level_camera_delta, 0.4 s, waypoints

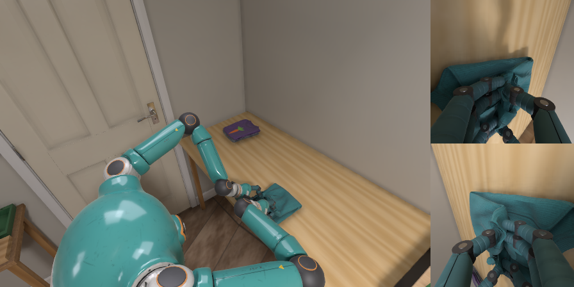R 145 851 626, 53 71 46, -60 70 -39, 0, tips 0 -7 145, 12 8 145, -12 7 147. L 99 850 705, 65 70 31, 59 -71 38, 0, tips 0 7 143, 12 -4 144, -12 -5 146. Base. Camera 1654, -7 59 80, 99 12 0

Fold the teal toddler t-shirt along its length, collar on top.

R499499498501500499500t500529481i500481490m500474485 L498500499t500477486i500515492m500522487 B500500500
